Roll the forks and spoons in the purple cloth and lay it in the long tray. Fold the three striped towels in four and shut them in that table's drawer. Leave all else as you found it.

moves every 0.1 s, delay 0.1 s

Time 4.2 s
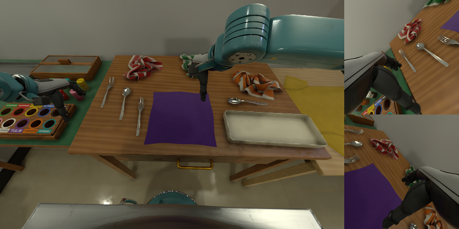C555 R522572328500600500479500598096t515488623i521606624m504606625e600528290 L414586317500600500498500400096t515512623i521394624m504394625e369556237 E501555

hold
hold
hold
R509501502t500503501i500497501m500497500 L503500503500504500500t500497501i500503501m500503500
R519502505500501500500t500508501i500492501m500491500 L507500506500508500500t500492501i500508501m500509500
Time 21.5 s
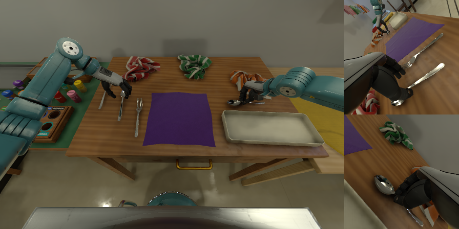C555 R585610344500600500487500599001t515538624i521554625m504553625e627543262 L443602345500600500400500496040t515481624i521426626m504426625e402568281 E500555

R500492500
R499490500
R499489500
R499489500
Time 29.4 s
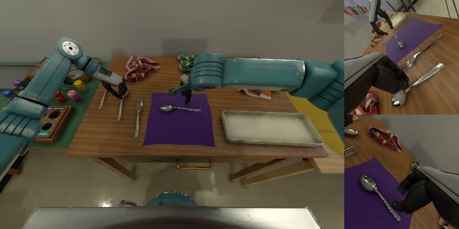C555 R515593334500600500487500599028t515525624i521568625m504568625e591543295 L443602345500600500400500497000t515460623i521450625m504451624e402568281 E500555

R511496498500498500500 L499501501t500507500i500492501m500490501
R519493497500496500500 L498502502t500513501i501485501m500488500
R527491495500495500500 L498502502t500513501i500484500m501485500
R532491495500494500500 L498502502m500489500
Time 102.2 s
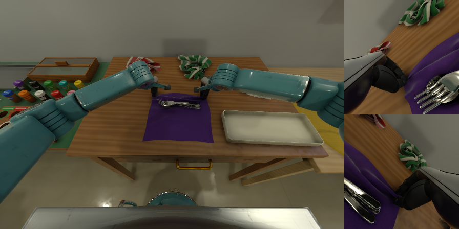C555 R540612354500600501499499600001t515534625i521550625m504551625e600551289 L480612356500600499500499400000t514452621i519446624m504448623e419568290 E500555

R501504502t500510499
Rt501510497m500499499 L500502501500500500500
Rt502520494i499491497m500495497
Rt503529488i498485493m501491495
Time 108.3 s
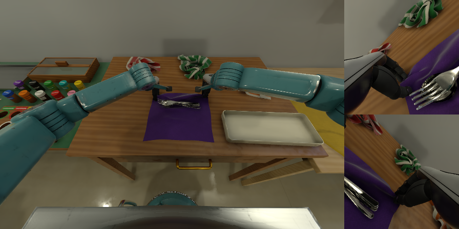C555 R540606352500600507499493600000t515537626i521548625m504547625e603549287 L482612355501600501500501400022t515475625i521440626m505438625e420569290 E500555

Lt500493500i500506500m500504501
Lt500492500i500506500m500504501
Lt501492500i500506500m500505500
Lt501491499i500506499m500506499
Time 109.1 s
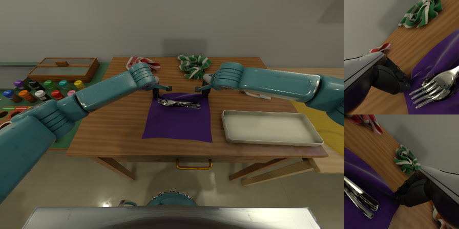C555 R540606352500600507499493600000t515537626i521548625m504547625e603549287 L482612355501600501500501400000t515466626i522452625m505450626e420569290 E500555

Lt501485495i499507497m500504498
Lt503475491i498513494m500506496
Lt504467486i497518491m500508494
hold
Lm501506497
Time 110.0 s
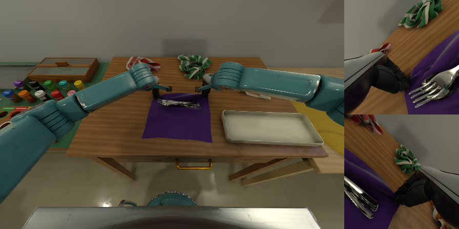C555 R540606352500600507499493600000t515537626i521548625m504547625e603548287 L482612355501600501500501400000t514465625i521452625m504455624e419569290 E500555

L499504499
hold
L499504498
hold
hold
L499504498
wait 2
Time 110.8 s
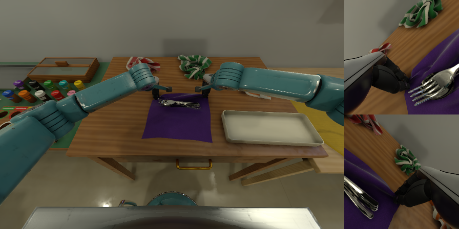C555 R540606352500600507499493600000t515537626i521548625m504547625e603548287 L482612355501600502500502400000t514464625i521452625m504455624e419569290 E500555

hold
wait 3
L499502499
L499500498
L499496498
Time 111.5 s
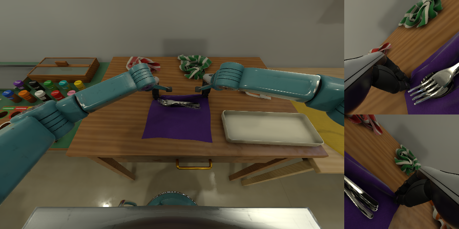C555 R540606352500600507499493600000t515537626i521548625m504547625e603548287 L482612354500600501500501400000t514465625i521452625m504455624e419569290 E500555

L499493498
L500491498501500500500
L500491498502500500500
L500491497503500500500
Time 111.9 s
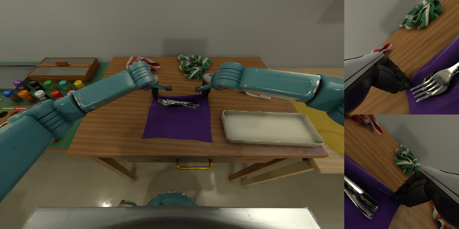C555 R540606352500600507499493600000t515537626i521548625m504547625e603548287 L482609353500600502500502400000t514465625i521452625m504455624e418568290 E500555

L500492496504500500500
L500494496
L500496497501500501500
hold
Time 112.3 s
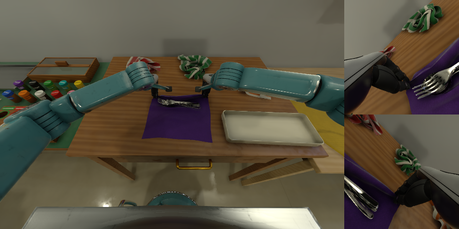C555 R540606352500600507499493600000t515537626i521548625m504547625e603548287 L481606352500600506500506400000t514465625i521452625m504455624e417568289 E500555

L500500500501500500500
L500500500
hold
hold
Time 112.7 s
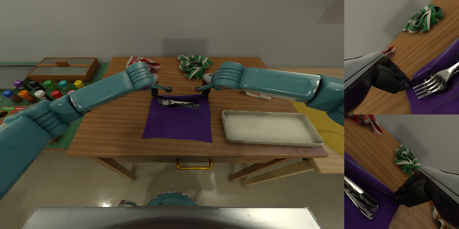C555 R540606352500600507499493600000t515537626i521548625m504547625e603548287 L481606352500600507500507400000t514465625i521452625m504455624e417568289 E500555

hold
R501498499501500500500 L499498500501500500500
R502496497502500500500 L498495499502500500500
R503493495504500500500 L497491497503500500500
R503492494505500500500 L496490495504500500500e491495499
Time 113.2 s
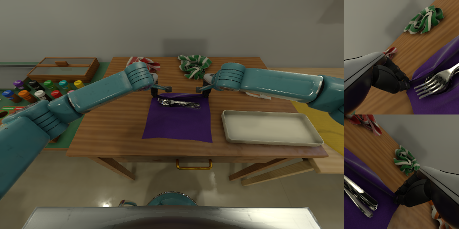C555 R540604351500600509500491600000t515537626i521548625m504547625e604548287 L481604351500600509500509400000t514465625i521452625m504455624e416568289 E500555

R503493493505500500500 L497491494505500500500
R502495492505500500500 L498492493505500500500
R502496490506501500500 L498494491506500500500
R502497489506501500500 L498495490506500500500
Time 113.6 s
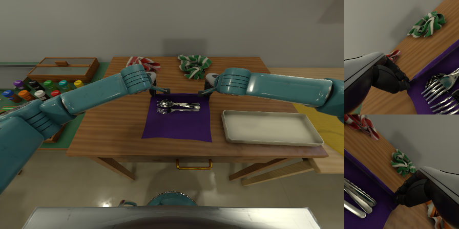C555 R541601348500599517499483599000t515537626i521548625m504547625e607548284 L480600349500599517500517401000t514464625i521452625m504455624e413567288 E500555

R501498487506500500500 L498496488506500501500
R501498487506500500500 L499496488506499501500
R502499489505500500500 L499498490505500500500
R502500493503500500500 L499499493503500500500
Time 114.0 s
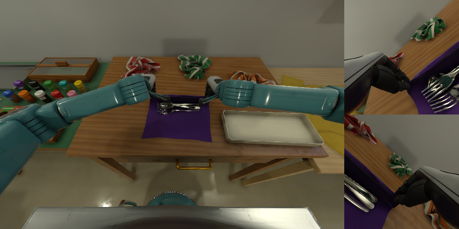C555 R541600343499597525500475597000t515537626i521548625m504547625e610550282 L480598344500597526500526403000t514464625i521452625m504455624e411568286 E500555

R501501496 L499500496
hold
R501500500500500499500
hold
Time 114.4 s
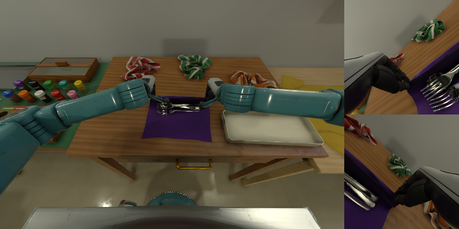C555 R541600342499596527500473596000t515537626i521548625m504547625e611550281 L480598343500596527500527404000t514464625i521452625m504455624e410569285 E500555

hold
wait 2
R502501498 L499500498
R502501495499500500500 L499500494
R502501491497501500500 L499501491499500501500
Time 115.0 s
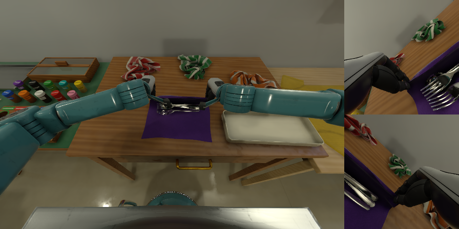C555 R541600341500596527499473596000t515537626i521548625m504547625e611550281 L480598342500596527500527404000t514464625i521452625m504455624e410569285 E500555

R501501489497501500500 L498501489
R501502489497500500500 L499501488498500500500
R501503489496500499500 L499501487
R501503489496500499500 L499502488498500500500
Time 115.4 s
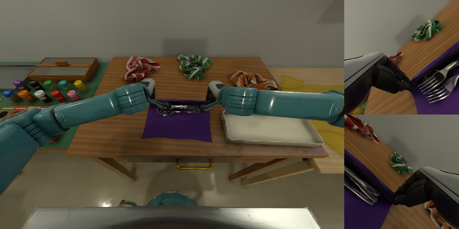C555 R541600336499597524500476597000t515537626i521548625m504547625e612550280 L480598337500597526500526403000t514464625i521452625m504455624e409570285 E500555

R501503490497500500500 L498503488498500501500
R502504490497500500500 L499504488498500501500e498500499
R502506490497500500500 L499506489498500500500
R501507490497500500500 L499508490498500500500
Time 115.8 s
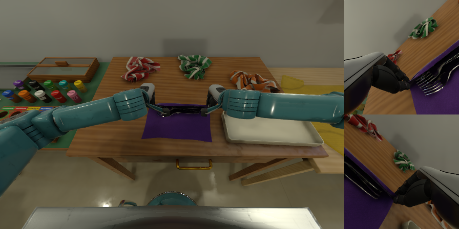C555 R541602332499598519500481598000t515537626i521548625m504547625e612550279 L480599332500597524500524403000t514464625i521452625m504455624e409571284 E500555

R501508491497500499500 L499509490497500501500
R501508491497500499500 L499510491
R501509492496500500500 L499510492498500500500
R502510493496501500500 L499511492497500500500
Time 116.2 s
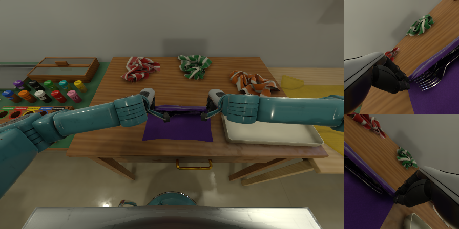C555 R541605328500599516499484599000t515537626i521548625m504547625e613551279 L480603328500598521500521402000t514464625i521452625m504455624e408572282 E500555

R502510494497501499500 L499511493
R501508495497500499500 L499510495498500501500
R501506497 L499507497
L499504499
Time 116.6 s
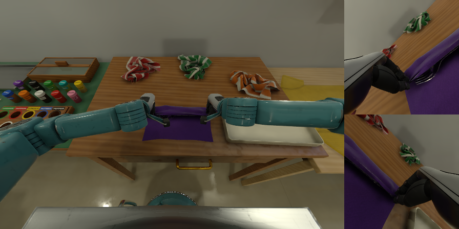C555 R541608325500599511500489599000t515537626i521548625m504547625e612553278 L480607326500598518500518402000t514464625i521452625m504455624e408574281 E500555

R502502500499500500500 L499503499499500500500
hold
hold
hold
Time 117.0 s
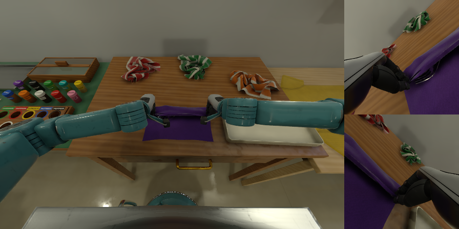C555 R541609325500599511500489599000t515537626i521548625m504547625e613553278 L480607325500598518500518402000t514464625i521452625m504455624e408575281 E500555

hold
hold
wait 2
R501499501 L499499501
R501497503 L499497503
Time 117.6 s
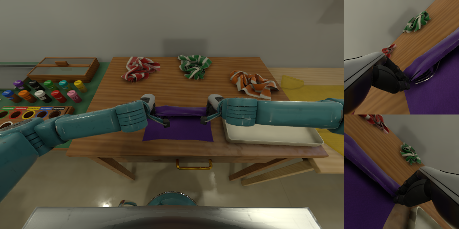C555 R541609325500599511500489599000t515537626i521548625m504547625e613553278 L480607325500598518500518402000t514464625i521452625m504455624e408575281 E500555

R501495506 L499496505
R501494508 L499495507
R501495510 L499494508
R501497510 L499495509
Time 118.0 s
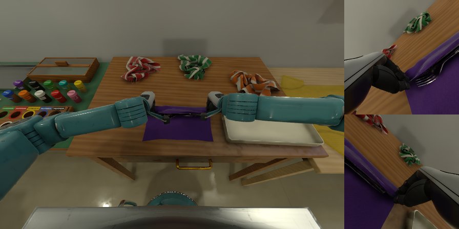C555 R541606328500599510500490599000t515537626i521548625m504547625e612552279 L480605328500598517500517402000t514464625i521452625m504455624e408574281 E500555

R501499508 L499498508
R501500506 L499499506
hold
L499500502
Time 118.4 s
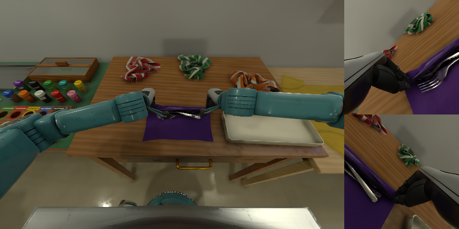C555 R541606331500599510500490599000t515537626i521548625m504547625e612551280 L480604330500598517500517402000t514464625i521452625m504455624e409573282 E500555

hold
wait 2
Rt503525489i499488494m501496496 Lt503475490i498513494m501501498
Rt501507496i500504500m500509500 Lt502492496i500496500m500488501
Rt500489499i501519501m500516501 Lt501510499i500481501m500480502
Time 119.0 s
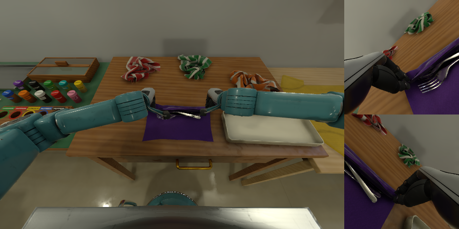C555 R541606331500599511500489599000t516538625i524549625m504548625e612551280 L480604330500598517500517402000t515464625i523452625m504453624e409573282 E500555

Rt499483500i498518500m500521501 Lt500516500i500479501m500477502
Rt499481500i498519499m501513499 Lt500518501i498482500
Rt500491500i498509499m501509499 Lt500508500i499491499
Ri499504500m500504500
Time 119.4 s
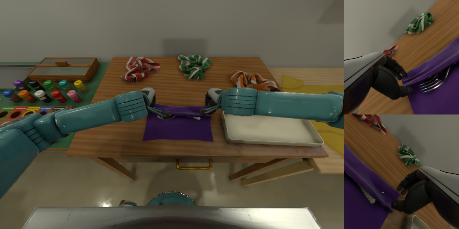C555 R542606331500599510500490599031t515523624i521570625m504568625e612551280 L480604330500598517500517402033t515477625i521430626m504429626e408573282 E500555

hold
Rt500501500
R500500500
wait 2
R503498499 L496499499i500501500e496496500
R507495498 L492497498e492495499
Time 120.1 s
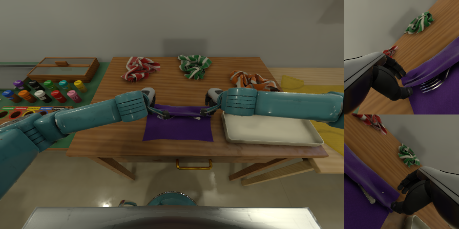C555 R542606331500599510500490599034t515522624i521571625m504571625e612551280 L480604330500598517500517402035t515478624i521428625m504428626e409573282 E500555

R509491496 L490494496e490494498
R510488495499500500500 L490492494498500500500e491494497
R509486494498500500500 L490489494496500500500
R507486493497500500500 L492488493495500500500
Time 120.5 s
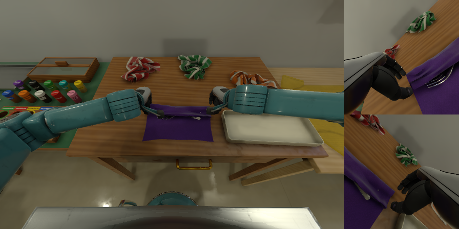C555 R545602329500600510500490600034t515522624i521571625m504571625e615549277 L476601329500599516500516401035t515478624i521429625m504428626e405570282 E500555

R505485491496500500500 L494487492495500500500
R504484491496500500500 L496485491495500500500
R502487492 L497487492496500500500
R501491495498500500500 L499491494497500500500
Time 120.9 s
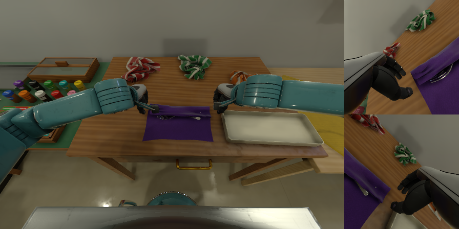C555 R547596325500600505500495600034t515522624i521571625m504571625e618545275 L473596325500600509500509400035t515478624i521429625m504428626e403568282 E500555

R500496497
R500498499
L500500500
hold
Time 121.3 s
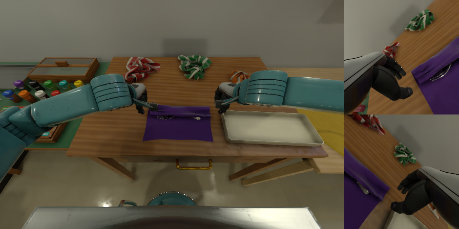C555 R547594324499600503500497600034t515522624i521571625m504571625e618544275 L473594324500600507500507400035t515478624i521429625m504428626e403567283 E500555

Rt500497500i500503500m500503500 Lt500503500i500497500m500497499
R500498500500499500500 L500500498500503501500
R501496500500498500500 L500500496499507501500m500498500
R502493499500497500500 L500500493499511500500t500501500
R503491498499496500500 L500500492499515500500
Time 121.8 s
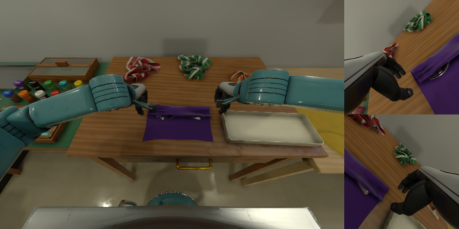C555 R548593324500600503498497600039t515520624i521574625m504574625e618543274 L473594323500600506495506400040t515481624i521426625m504426625e402566282 E500555

R503490498499495500500 L499501491498516500500
R502490498499495500500 L500501491498517500500
R502490498499495500500 L500501491498517500500
R503491498499495500500 L500501491499516501500
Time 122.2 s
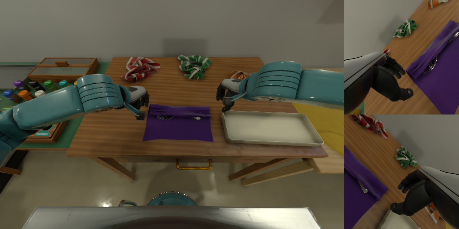C555 R549589323499600502492498600040t515520624i521574625m504574625e621541272 L473594319501600504473504404040t515481624i521426625m504426625e396565279 E500555

R503492498499495500500 L500501491499516501500
R503493499499495500500 L500501491498517500500e488491494
R502494499499495500500 L500501491498517500500e488491494
R502495498499495500500 L500502492498516500500e491493494
